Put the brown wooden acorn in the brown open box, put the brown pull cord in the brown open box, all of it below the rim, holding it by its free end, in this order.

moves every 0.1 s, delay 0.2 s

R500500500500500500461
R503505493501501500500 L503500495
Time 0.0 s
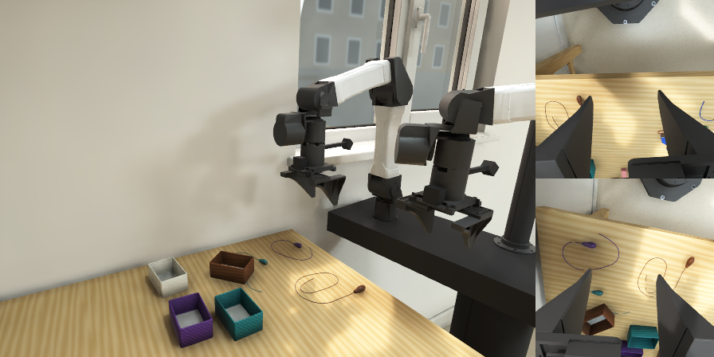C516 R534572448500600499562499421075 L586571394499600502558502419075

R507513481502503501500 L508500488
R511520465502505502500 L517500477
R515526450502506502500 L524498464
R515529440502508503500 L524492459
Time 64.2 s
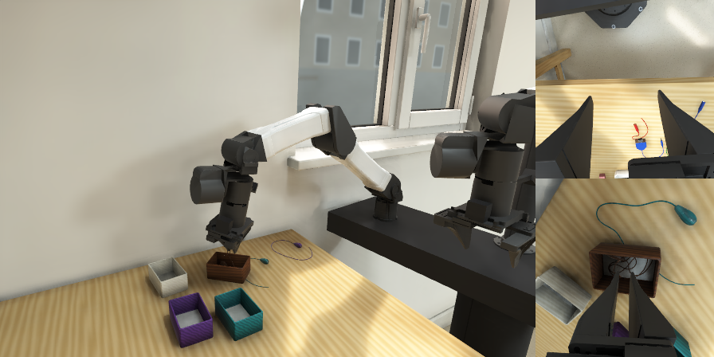C516 R477595426479597509593523472013 L597572379502600502559500419075

hold
hold
hold
hold
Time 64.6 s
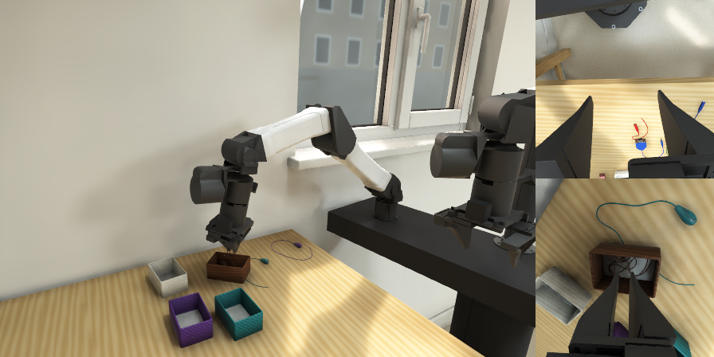C516 R477595426479597509593523472013 L597572379502600502559500419075

hold
hold
R502509502500499496487
hold
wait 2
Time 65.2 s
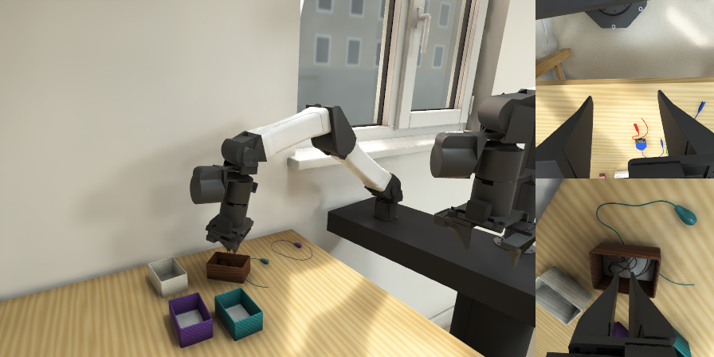C516 R477595426479597509593523472009 L597572379502600502559500419075

hold
hold
hold
hold
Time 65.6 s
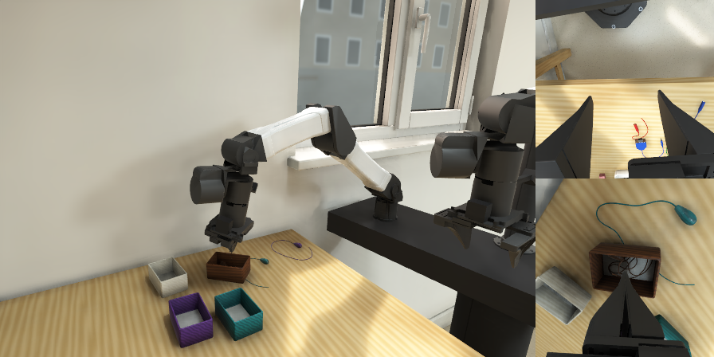C516 R477595426479597509593523472000 L597572379502600502559500419075

hold
hold
hold
R502509502500499496516
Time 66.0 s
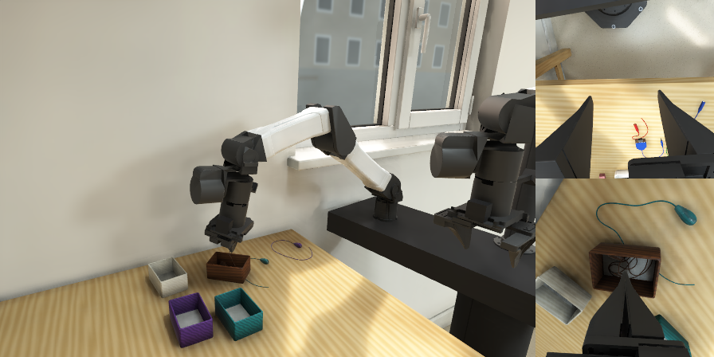C516 R477595426479597509593523472000 L597572379502600502559500419075

hold
hold
hold
hold
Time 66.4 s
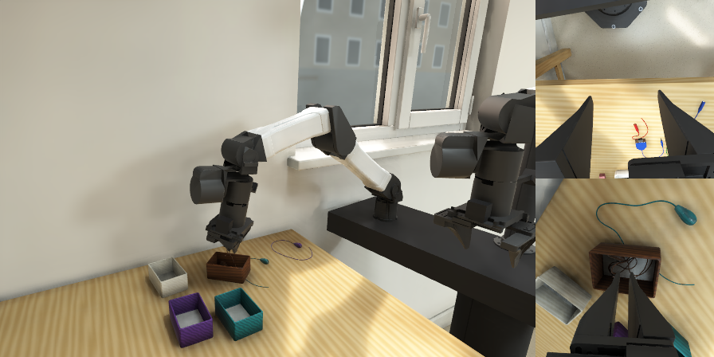C516 R477595426479597509593523472016 L597572379502600502559500419075

hold
hold
hold
R501506497497496501491
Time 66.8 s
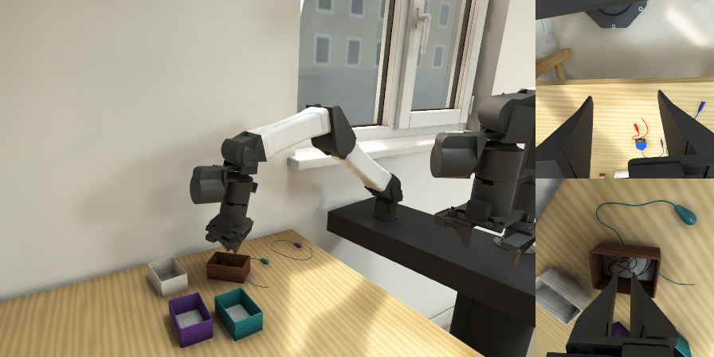C516 R477595426479597509593523472016 L597572379502600502559500419075

R502505493494494504500
R505509491492492506500
R506506488490492508500
R498498485488493511500
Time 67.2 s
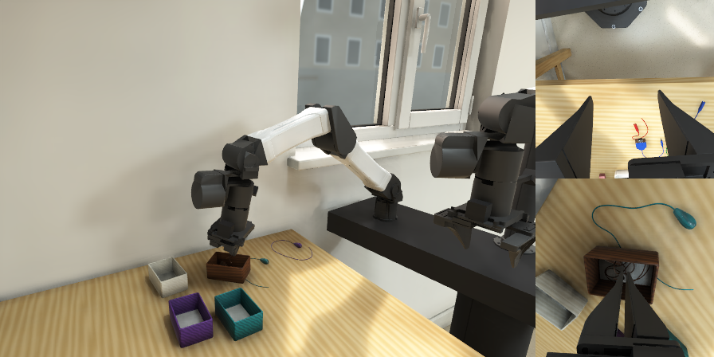C516 R479599427480598509594521474004 L597572379502600502559500419075

R492496483
R485504484
R480512487493497506500
R482512493496498502500
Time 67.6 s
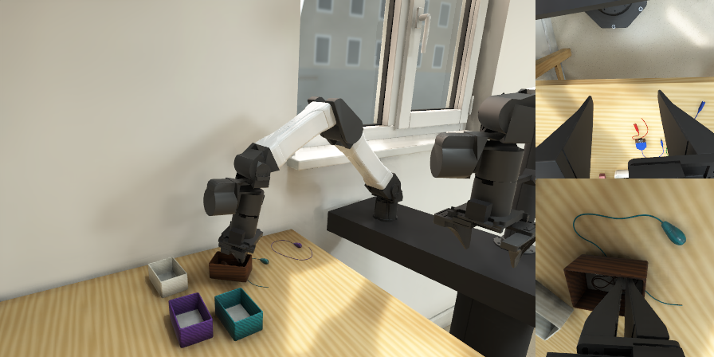C516 R482603427477597504594523476004 L597572379502600502559500419075

R487512498498498498500
R491512499500498497500
R496511501500498496500
hold
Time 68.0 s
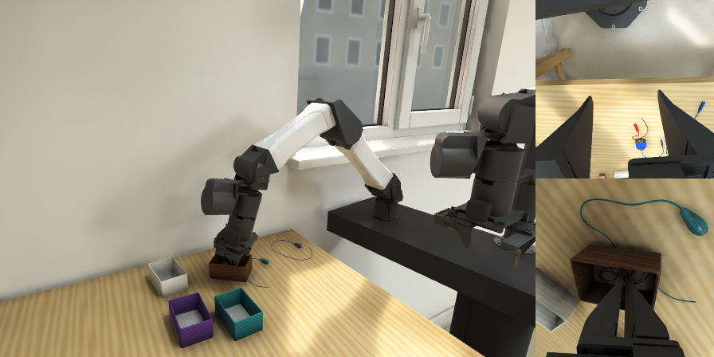C516 R478604425473596501593526476004 L597572379502600502559500419075

hold
hold
hold
hold
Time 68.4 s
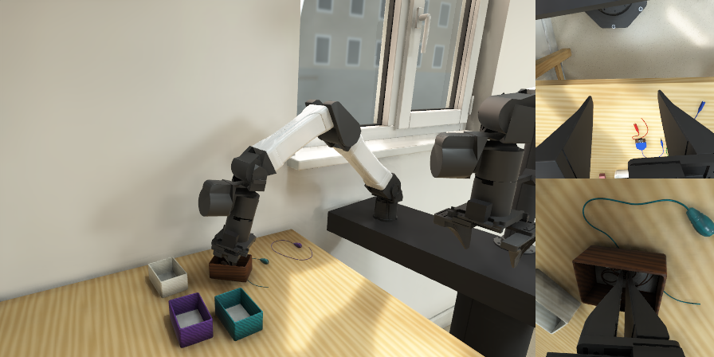C516 R477605426474596501594526477004 L597572379502600502559500419075

R500508501
hold
hold
hold
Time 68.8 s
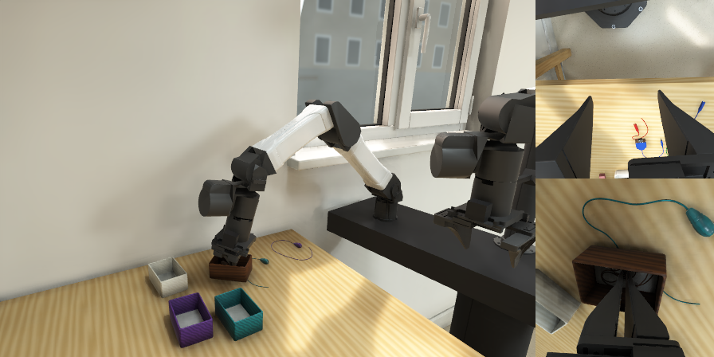C516 R477605426474597501594526477004 L597572379502600502559500419075

hold
hold
hold
hold
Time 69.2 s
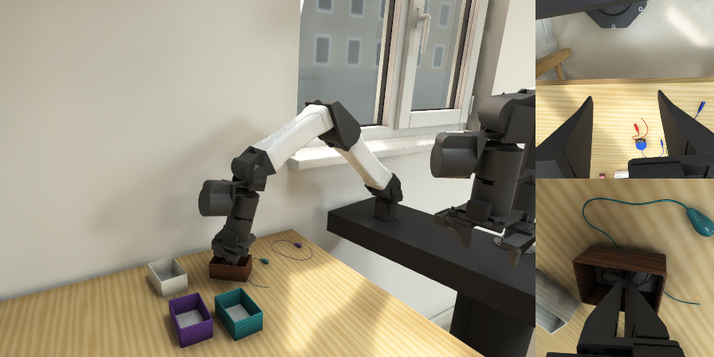C516 R477605426474597501594526477004 L597572379502600502559500419075

hold
hold
hold
hold
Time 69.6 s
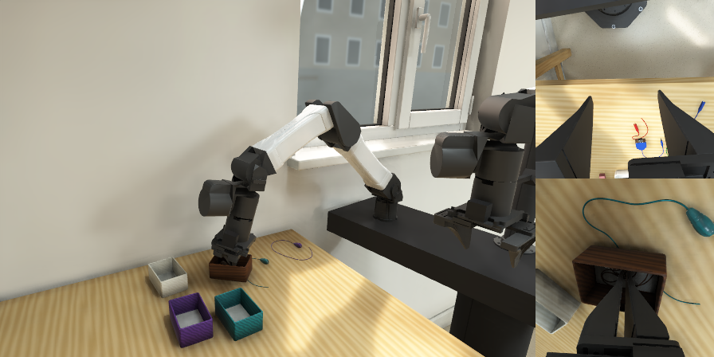C516 R477605426474597501594526477004 L597572379502600502559500419075

hold
hold
hold
hold
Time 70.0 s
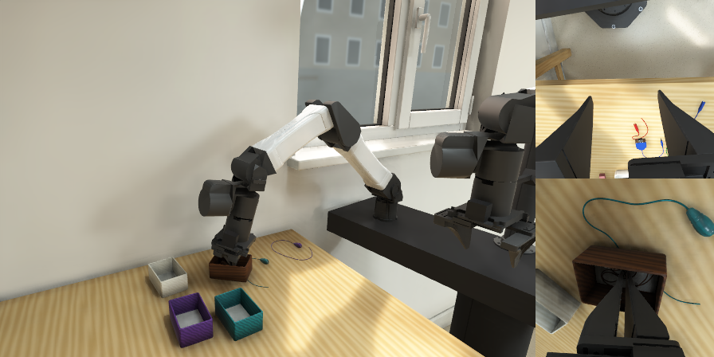C516 R477605426474597501594526477004 L597572379502600502559500419075

hold
hold
hold
hold
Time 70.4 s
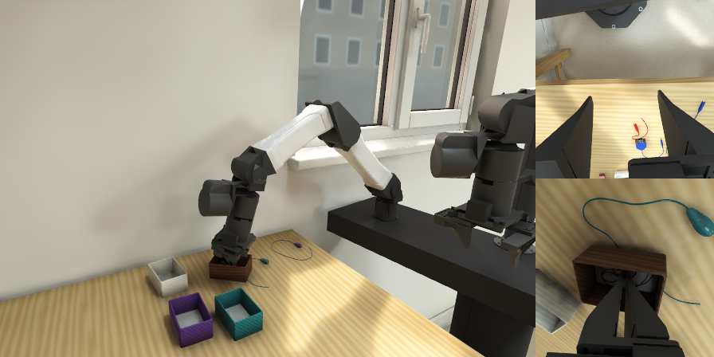C516 R477605426474597501594526477004 L597572379502600502559500419075

hold
hold
hold
hold
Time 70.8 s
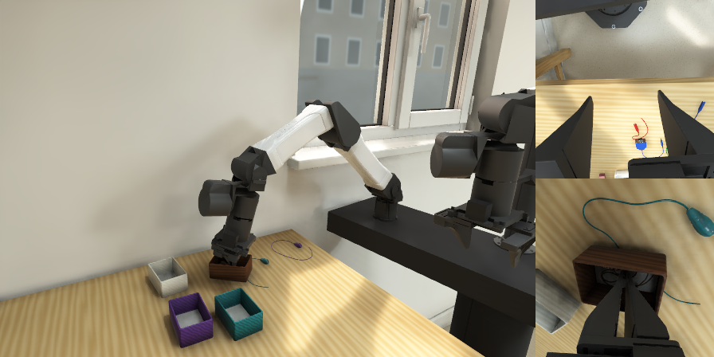C516 R477605426474597501594526477004 L597572379502600502559500419075

hold
hold
hold
hold
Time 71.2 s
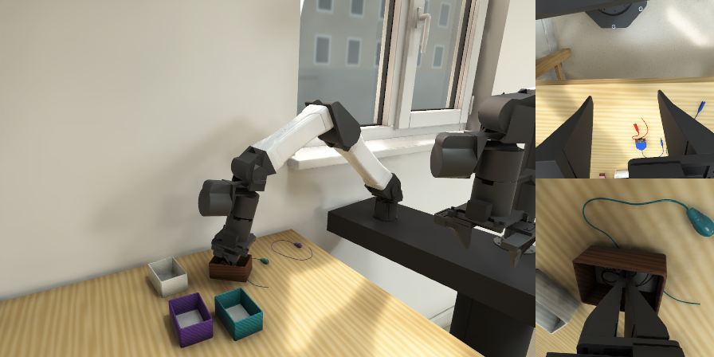C516 R477605426474597501594526477004 L597572379502600502559500419075

hold
hold
hold
hold
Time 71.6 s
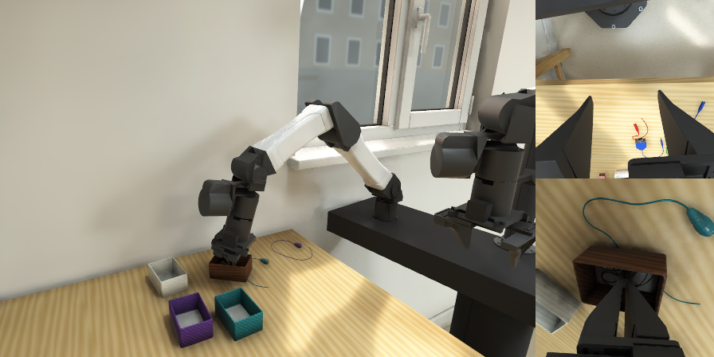C516 R477605426474597501594526477004 L597572379502600502559500419075

hold
hold
hold
hold
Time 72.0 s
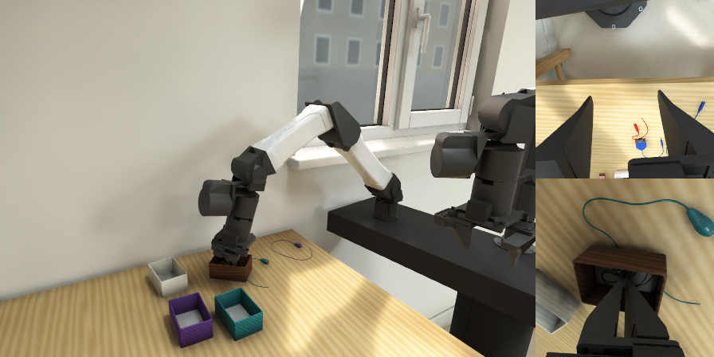C516 R477605426474597501594526477004 L597572379502600502559500419075

hold
hold
hold
hold
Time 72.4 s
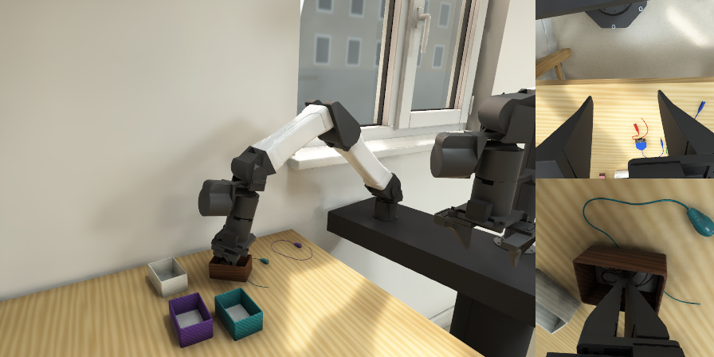C516 R477605426474597501594526477004 L597572379502600502559500419075

hold
hold
hold
R499485501499499498500
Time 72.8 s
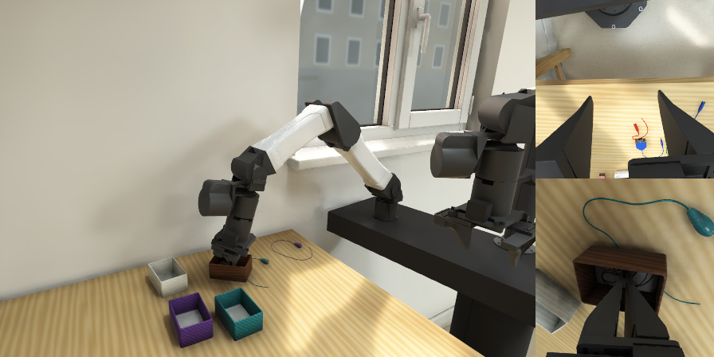C516 R477605426474596501594526477004 L597572379502600502559500419075

R498462500499500500500
R499443498500505502500
R504432495501511504500
R518434485502516505500
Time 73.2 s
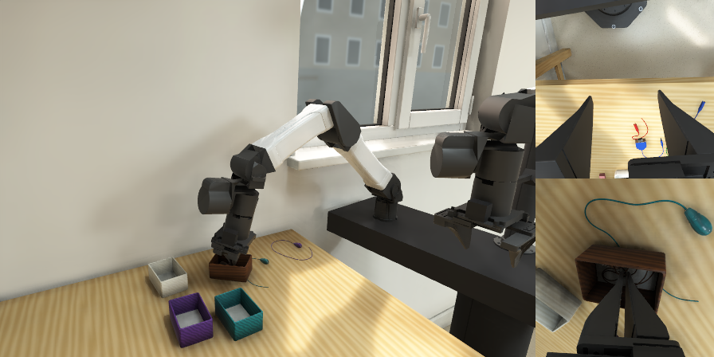C516 R477602426474597502594525477004 L597572379502600502559500419075

R535445478504521505500
R553468469506522502500
R564487464508523501500
R566495465507525502500
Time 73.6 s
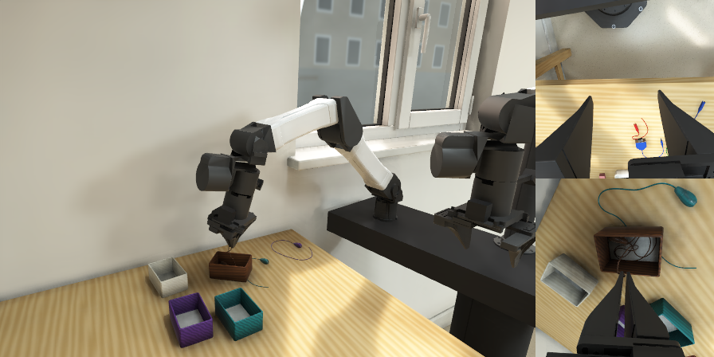C516 R479589421471596505590529467004 L597572379502600502559500419075

R562499467507527504500
R554506470506529505500
R547516471506529506500
R543533473507527505500
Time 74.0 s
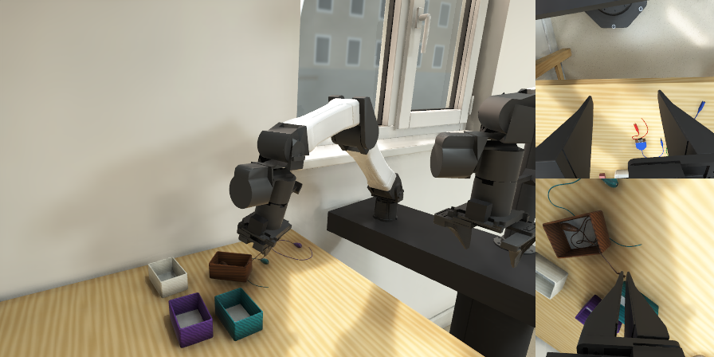C516 R499587407473595513583530454004 L597572379502600502559501419075

R540547477508525504500
R534557480506520503500
R525557483503514503500
R510540493499508504500
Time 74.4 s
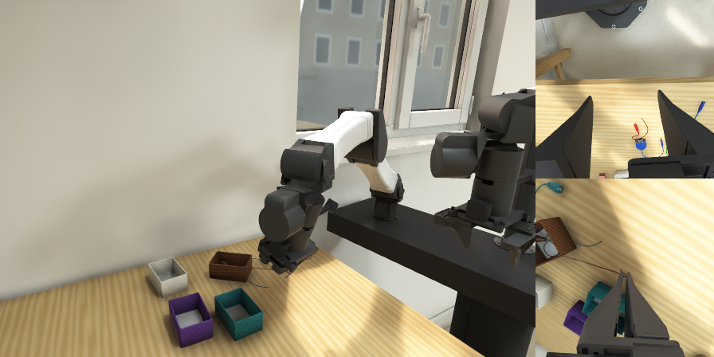C516 R511594397473594522571535439004 L597572379502600502559501419075

R496522504497503505500
R490512516497501505500
R486501521
R482490523495500508500
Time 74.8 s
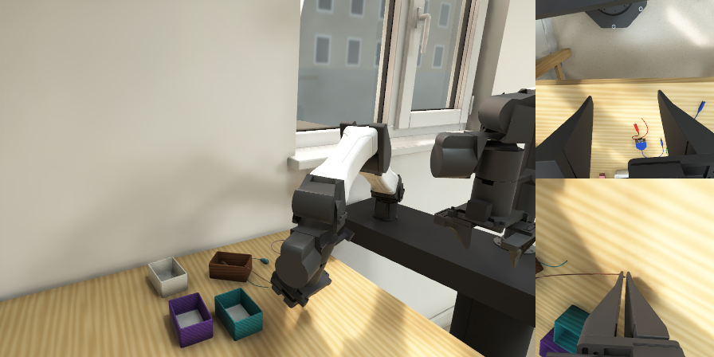C516 R517608397476593527568536436004 L597572379502600502559501419075

R482493527
R483494526
R485493522
R487493517
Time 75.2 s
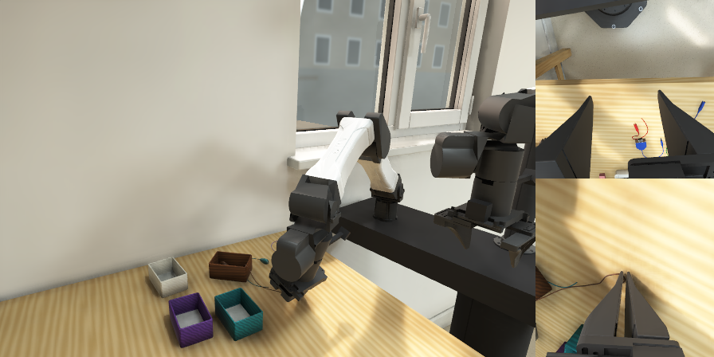C516 R516609405475593526566537434004 L597572379502600502559501419075

R487493511498499504500
hold
hold
hold
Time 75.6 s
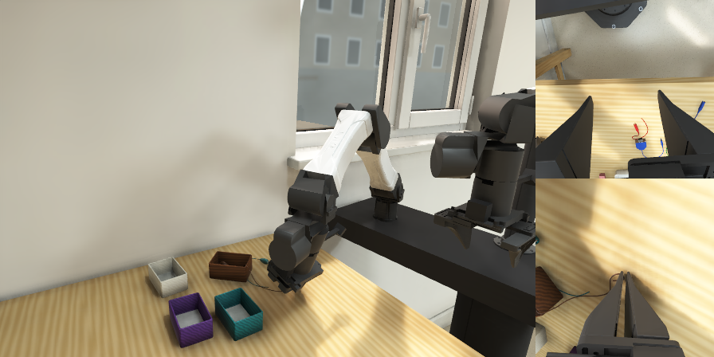C516 R515609409474593525565536434004 L597572379502600502559501419075

hold
hold
hold
hold
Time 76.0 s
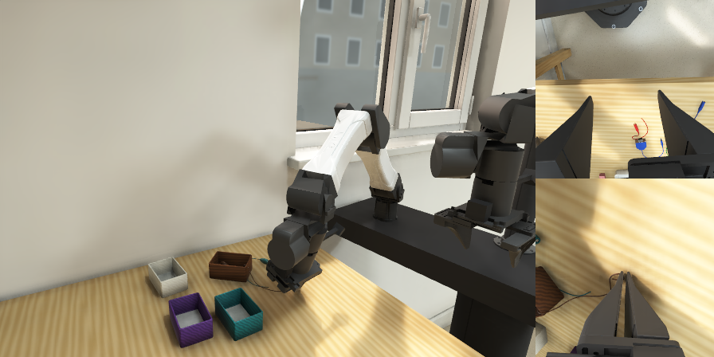C516 R514609410473593525566536434004 L597572379502600502559501419075

hold
hold
hold
hold
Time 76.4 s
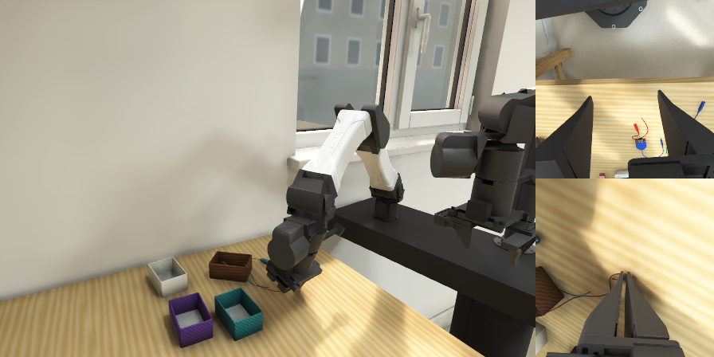C516 R514609410473593525566536434004 L597572379502600502559501419075

hold
hold
hold
hold
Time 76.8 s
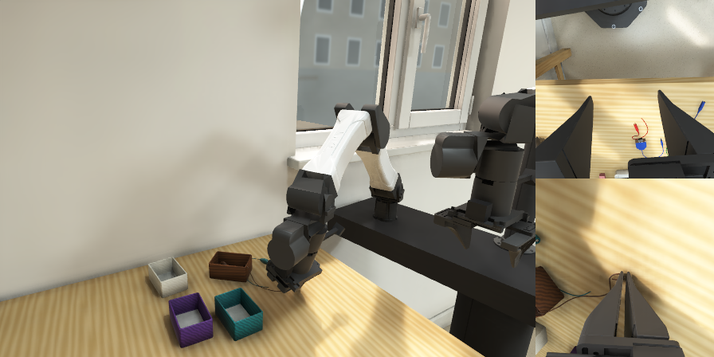C516 R514609410473593525566536434004 L597572379502600502559501419075

R493492502
hold
hold
hold
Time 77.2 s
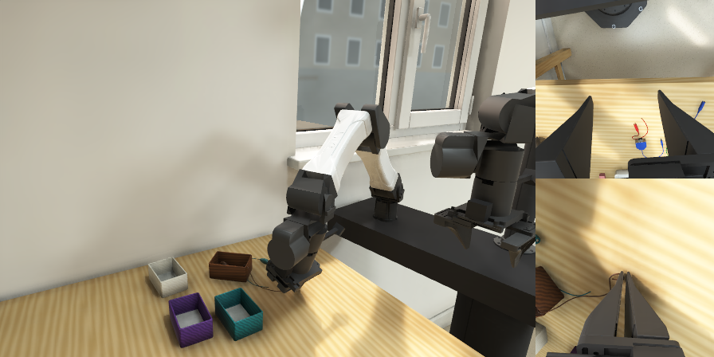C516 R514609410473593525566536434004 L597572379502600502559501419075

hold
hold
hold
hold
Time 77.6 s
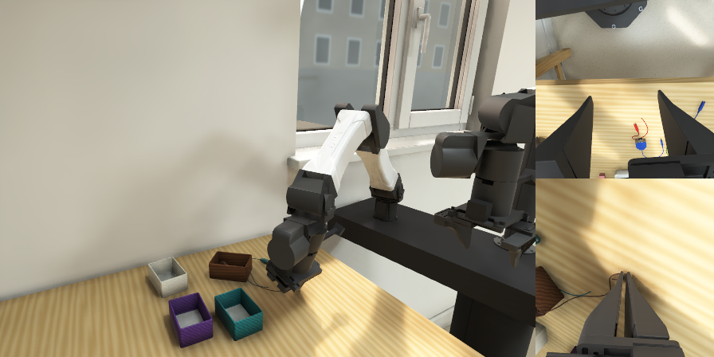C516 R514609410473593525566536434004 L597572379502600502559501419075

hold
hold
hold
hold
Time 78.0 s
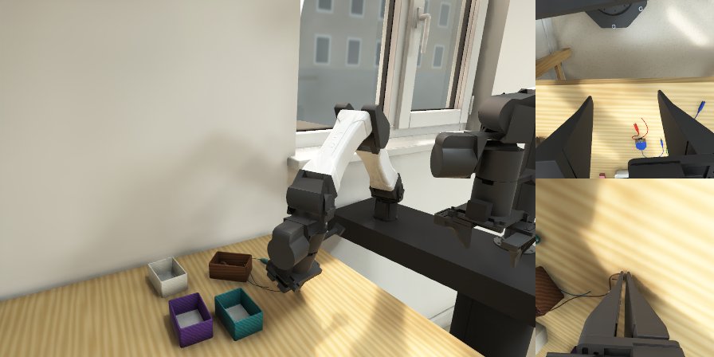C516 R514609410473593525566536434004 L597572379502600502559501419075

hold
hold
hold
hold
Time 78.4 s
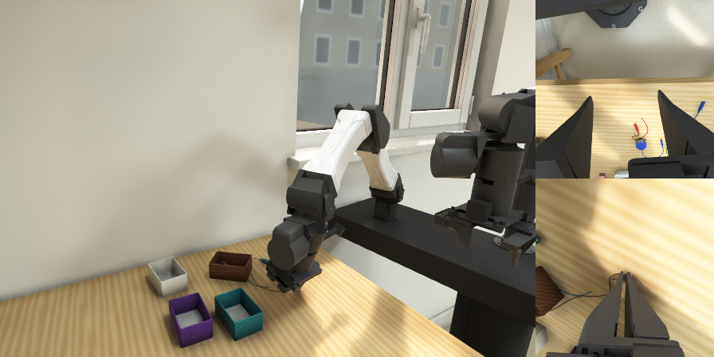C516 R514609410473593525566536434004 L597572379502600502559501419075

hold
hold
hold
hold
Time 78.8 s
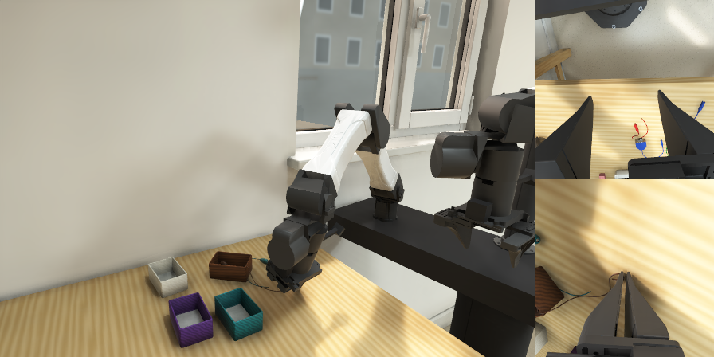C516 R514609410473593525566536434004 L597572379502600502559501419075

hold
hold
hold
hold
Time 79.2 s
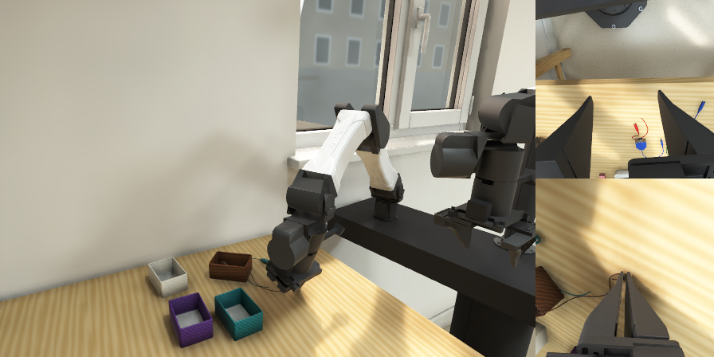C516 R514609410473593525566536434004 L597572379502600502559501419075

hold
hold
hold
hold
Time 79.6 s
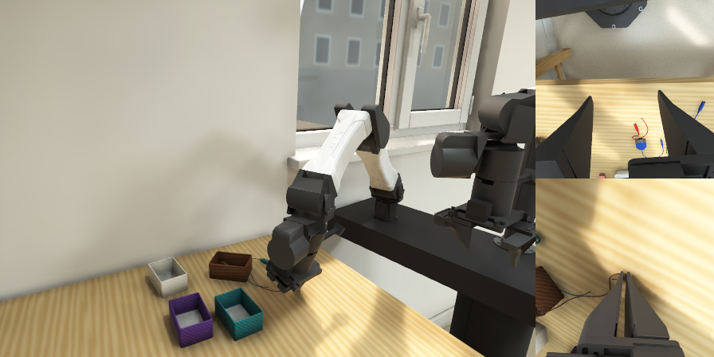C516 R514609410473593525565536434004 L597572379502600502559501419075

hold
hold
hold
hold
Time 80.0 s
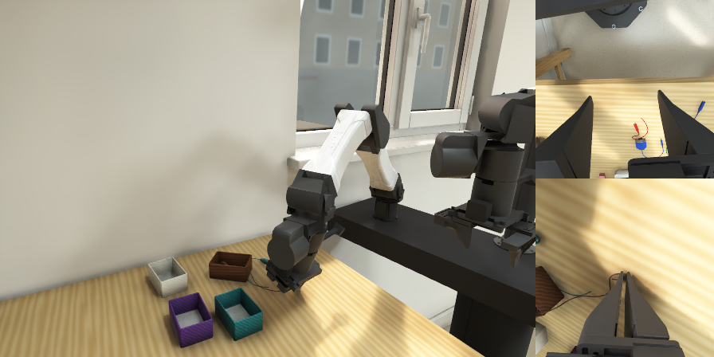C516 R514609410473593525565536434004 L597572379502600502559501419075

hold
hold
hold
hold
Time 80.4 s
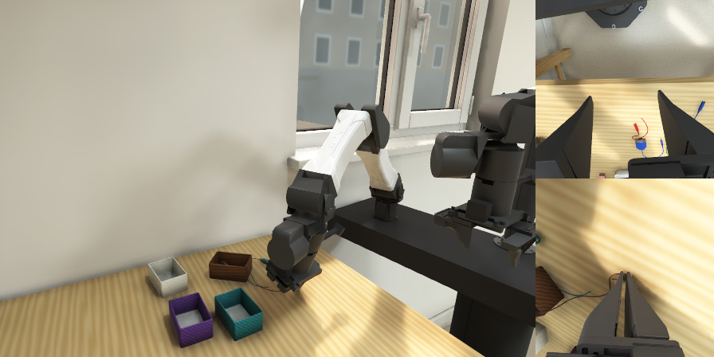C516 R514609410473593525565536434004 L597572379502600502559501419075

hold
hold
hold
hold
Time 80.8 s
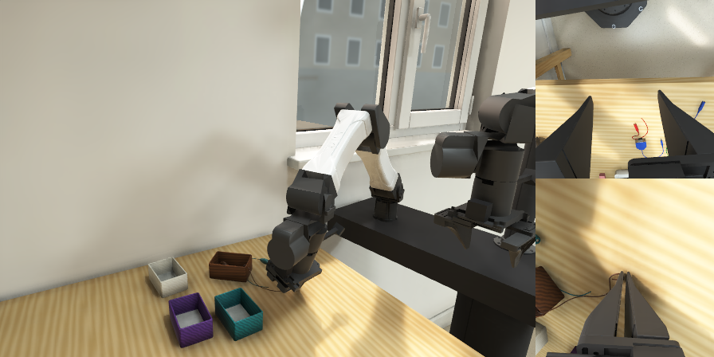C516 R514609410473593525565536434004 L597572379502600502559501419075

hold
hold
hold
hold
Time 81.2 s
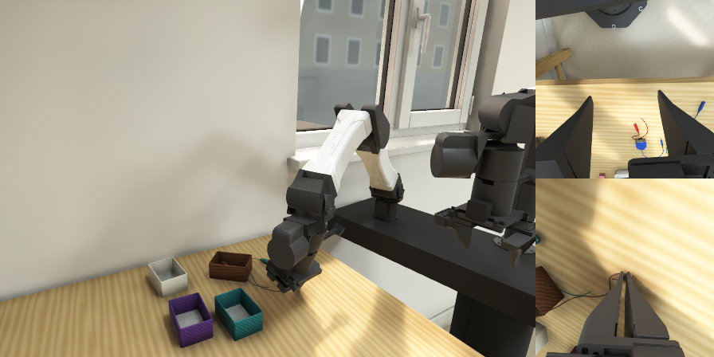C516 R514609410473593525565536434004 L597572379502600502559501419075

hold
hold
hold
hold
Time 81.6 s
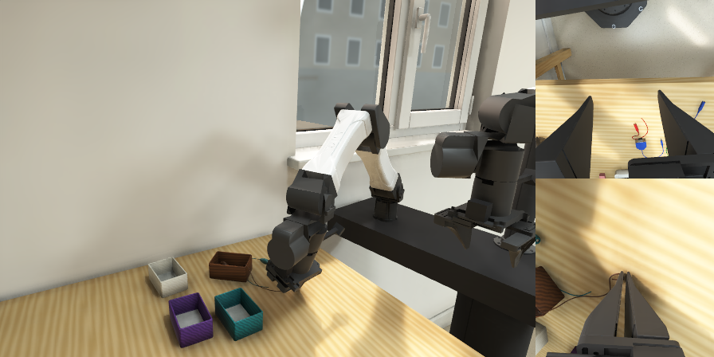C516 R514609410473593525565536434004 L597572379502600502559501419075

hold
R497494503500507501518
R501494504501515499500
R504494502500523497500
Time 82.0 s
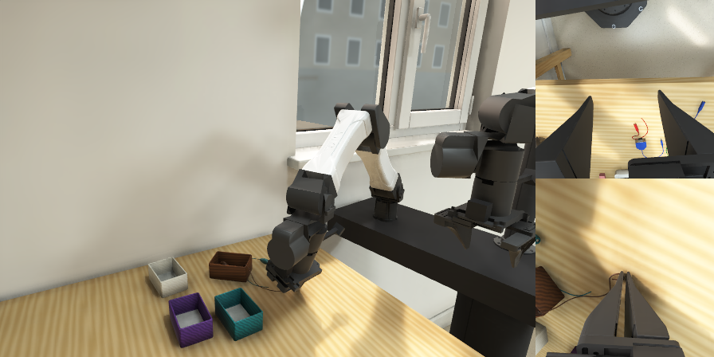C516 R514609410473593525565536434004 L597572379502600502559501419075

R508494497498529496500
R510496500499532495500
R512497507501534494500
R512496511502535494500
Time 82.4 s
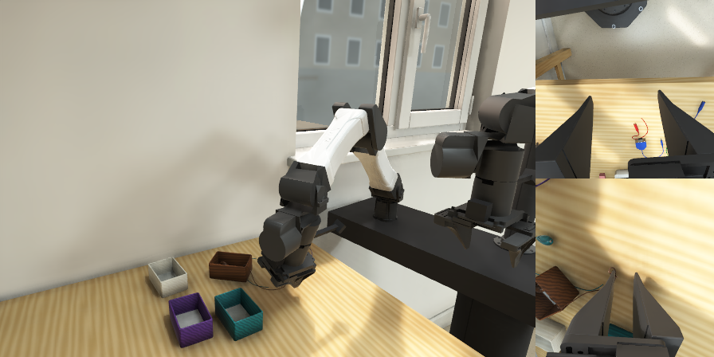C516 R512605409475593527553537424022 L597572379502600502559501419075

R512495512502536495500
R512494512502536496500
R513494511501535496500
R514492512501535496500
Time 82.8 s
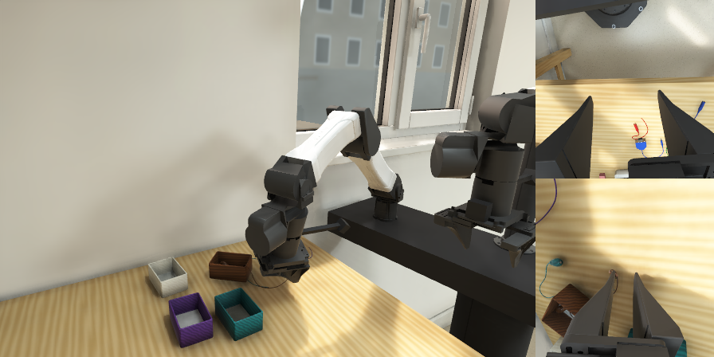C516 R513602411485594532530535411022 L597572379502600502559501419075

R515491513500535497500
R514491513500535497500
R512492512500535498500
R512493513499535498500
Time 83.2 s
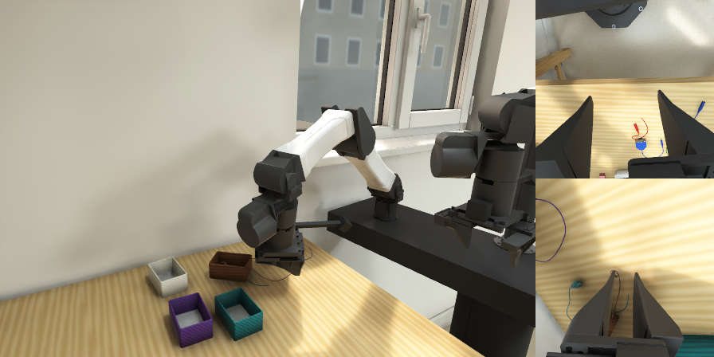C516 R515600414496594535504535406022 L597572379502600502559501419075

R511492512498535499500
R507492508496535502500
R501491504494534504500
R498492500493534506500
